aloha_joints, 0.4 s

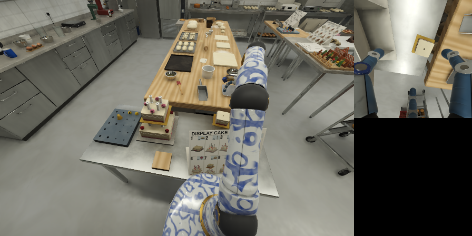R joints -7 42 -29 54 19 88 3, 624 -62 339, 0 0 -100, 95 -32 0, 132, tips 0 -74 147, 64 37 147, -64 37 147. Torso joints 579. Base. Camera 16 165 800, 64 12 -76, 18 -98 0
[-0.128, 0.731, -0.500, 0.946, 0.325, 1.531, 0.050, 0.93, 0.000, -0.074, 0.147, 0.064, 0.037, 0.147, -0.064, 0.037, 0.147, 0.579, 0.000, 0.000, 0.000]

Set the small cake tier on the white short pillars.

[-0.114, 0.784, -0.479, 0.959, 0.333, 1.465, 0.016, 0.93, 0.000, -0.074, 0.147, 0.064, 0.037, 0.146, -0.064, 0.037, 0.147, 0.579, 0.000, 0.000, 0.000]
